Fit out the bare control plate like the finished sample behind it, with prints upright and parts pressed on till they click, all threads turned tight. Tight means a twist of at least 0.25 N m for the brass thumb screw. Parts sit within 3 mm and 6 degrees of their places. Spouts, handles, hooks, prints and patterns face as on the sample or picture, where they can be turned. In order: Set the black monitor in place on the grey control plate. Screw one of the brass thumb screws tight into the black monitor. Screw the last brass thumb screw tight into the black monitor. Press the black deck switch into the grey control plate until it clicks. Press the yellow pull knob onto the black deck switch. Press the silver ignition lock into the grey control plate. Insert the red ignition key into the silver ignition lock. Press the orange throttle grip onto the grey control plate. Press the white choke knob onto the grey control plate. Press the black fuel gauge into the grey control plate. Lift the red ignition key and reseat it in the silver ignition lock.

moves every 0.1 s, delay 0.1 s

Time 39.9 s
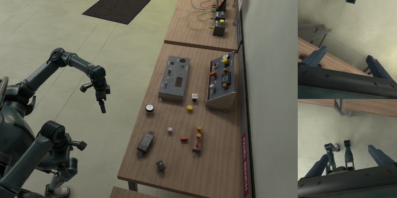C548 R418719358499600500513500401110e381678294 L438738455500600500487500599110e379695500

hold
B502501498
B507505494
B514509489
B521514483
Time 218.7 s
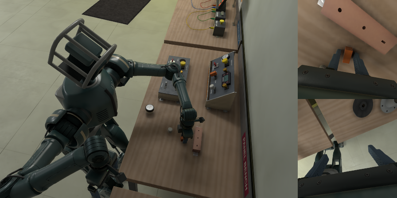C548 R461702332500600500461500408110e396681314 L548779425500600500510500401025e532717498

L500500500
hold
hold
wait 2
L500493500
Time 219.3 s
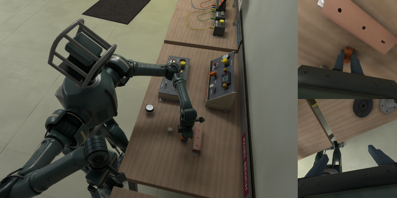C548 R461702332500600500461500408110e396681314 L548779425500600500510500401017e532717498

L500485502
L499479513500501500500
L497478527500503501500
L496480540500503501500
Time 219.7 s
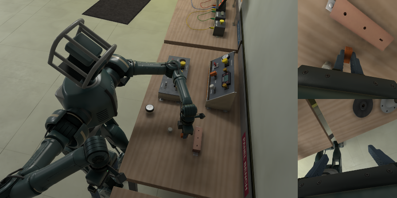C548 R461702332500600500461500408110e396681314 L548771431500600500509500400017e532714504

L495484548501503500500
L495487551501504500500
L494488552500504500500
L494489552500504501500e478491546
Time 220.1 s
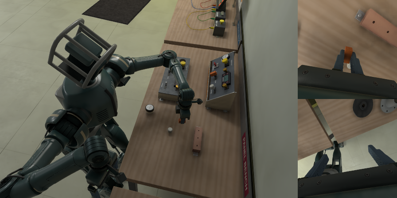C548 R461702332500600500461500408110e396681314 L545765453500600500503500400017e525711525

L494488552500504501500e475490543
L495488551501504500500
L495489552501503500500
L495489553501503500500
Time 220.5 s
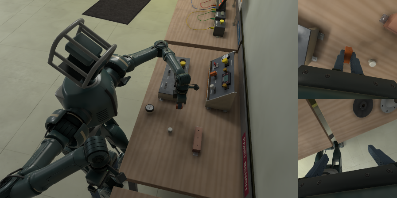C548 R461702332500600500461500408110e396681314 L543760475500600500498500400017e513708544

L494488552500504500500
L494488552500504501500
L495488552501504501500
L495488551501504500500
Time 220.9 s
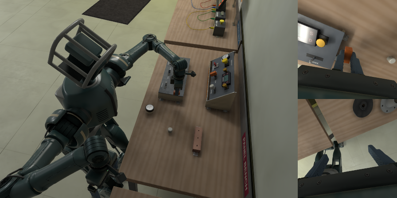C548 R461702332500600500461500408110e396681314 L540754498500600500492500400017e496706558

L494488552500504500500
L494488552500503500500
L495488552500503500500
L495488552501504500500e468502511
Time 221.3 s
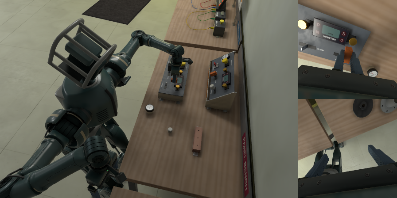C548 R461702332500600500461500408110e396681314 L538749521500600499487499401017e479705565

L495489552501504500500e471504509
L495492552500504500500e473504506
L494496551500504500500e476502504
L495507543501503500500e480500504
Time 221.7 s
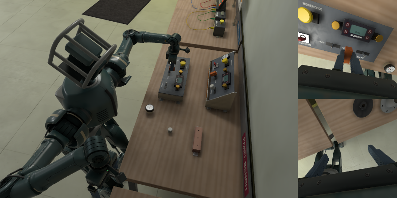C548 R461702332500600500461500408110e396681314 L535746543500600499481499402017e466707568

L497517532501503500500e485499503
L499521517e491500502
L499518505500501500500e496500501
L500510500e499500501
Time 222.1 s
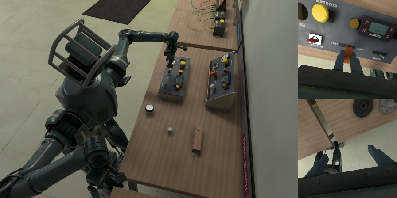C548 R461702332500600500461500408110e396681314 L534753552500600500478500403017e462707569

L500503500e500500500
Le500500500
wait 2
L500502500500501500500
L500505499
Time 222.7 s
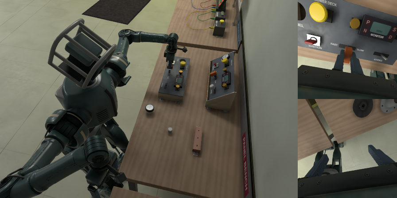C548 R461702332500600500461500408110e396681314 L534754552500600500477500403017e462707569

L499506499
L499506500
L500507500
L500507500
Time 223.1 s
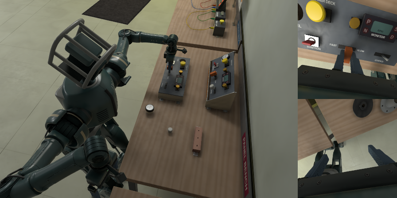C548 R461702332500600500461500408110e396681314 L534757552500600500477500403017e461707569

L500504500
hold
hold
L500502500
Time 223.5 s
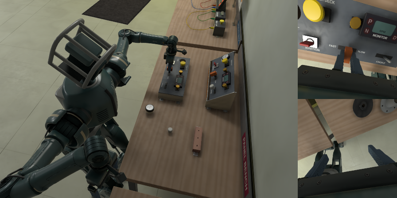C548 R461702332500600500461500408110e396681314 L534758552500600500477500403017e461707569

L500505500
L500507500
L500508500
L500509500
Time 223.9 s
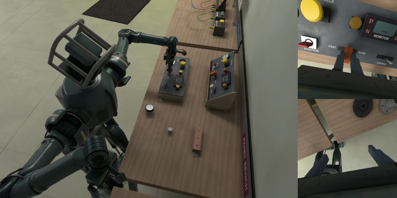C548 R461702332500600500461500408110e396681314 L534760552500600500477500403017e461706569

L500512500
L500516500
L500518499
L500518500
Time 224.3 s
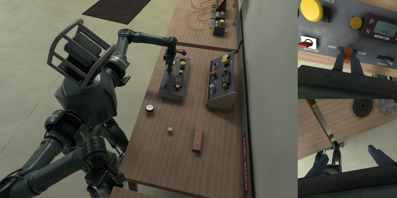C548 R460702331500600500461500408110e396681314 L534761552501600500477500403018e461706569

hold
hold
hold
L500508499
L500504499e501502501
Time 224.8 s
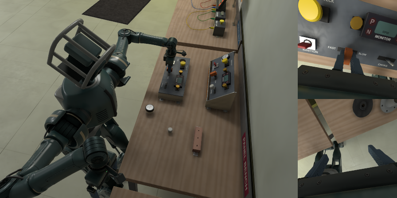C548 R460702331500600500461500408110e396681314 L534762552501600500477500403017e461706569

L500501499e501503500
L500498499
hold
L500497499
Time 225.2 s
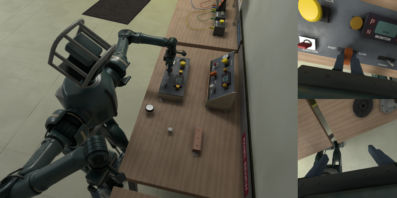C548 R461702332500600500461500408110e396681314 L534762552501600500477500403017e461707569

hold
hold
L500500500500500500500
hold
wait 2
